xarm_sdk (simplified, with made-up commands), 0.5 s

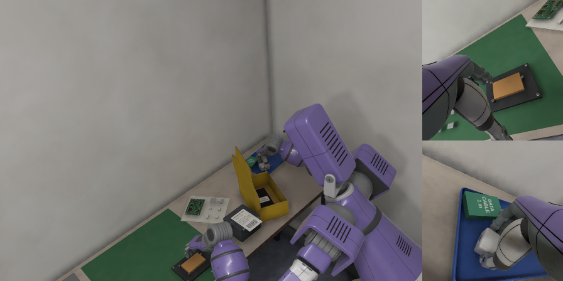R 621 -383 20, 0 0 -100, 83 -56 0, 35, tips 16 20 125, 21 70 126, 4 71 125, -13 70 122. L 492 310 115, 0 0 -100, -100 0 0, 96, tips 15 12 123, 21 -106 124, 4 -106 125, -13 -107 122. Base. Camera -221 1036 1291, 53 -65 -55, -82 -56 -13
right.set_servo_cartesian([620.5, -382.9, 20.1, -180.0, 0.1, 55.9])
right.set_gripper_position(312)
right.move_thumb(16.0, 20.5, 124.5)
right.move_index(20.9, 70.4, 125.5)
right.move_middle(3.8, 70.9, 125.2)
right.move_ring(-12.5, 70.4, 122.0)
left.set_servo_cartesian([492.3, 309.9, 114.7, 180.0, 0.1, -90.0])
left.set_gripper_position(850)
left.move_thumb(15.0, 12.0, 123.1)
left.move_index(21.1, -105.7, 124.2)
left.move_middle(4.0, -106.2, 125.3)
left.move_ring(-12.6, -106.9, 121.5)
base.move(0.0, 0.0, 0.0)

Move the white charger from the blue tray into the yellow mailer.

right.set_servo_cartesian([620.5, -382.9, 32.9, -180.0, 0.1, 56.1])
right.set_gripper_position(173)
right.move_thumb(16.0, 43.5, 118.5)
right.move_index(20.9, 56.4, 122.6)
right.move_middle(3.8, 63.9, 123.2)
right.move_ring(-12.5, 66.7, 121.1)
left.set_servo_cartesian([492.2, 309.9, 114.5, 180.0, 0.1, -90.0])
